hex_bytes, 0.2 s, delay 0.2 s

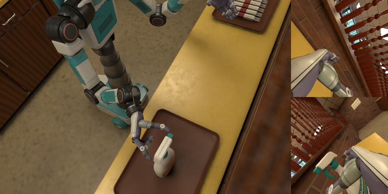R -42 709 193, 84 8 -54, -54 0 -84, 65, tips 15 -10 122, 15 103 119, 6 36 87, -8 32 79, -18 32 71. L 242 633 721, -17 -14 -98, -91 -35 21, 93, tips 15 10 122, 21 -103 119, 4 -105 123, -13 -106 119, -28 -102 98. Camera 926, -10 88 46, 99 12 0

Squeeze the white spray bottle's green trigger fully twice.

81E80F89C7D47FF8036C58018588017FF7B081D800800800800800800800800800800800800800800800000800800800800800800800800800800800800800800800
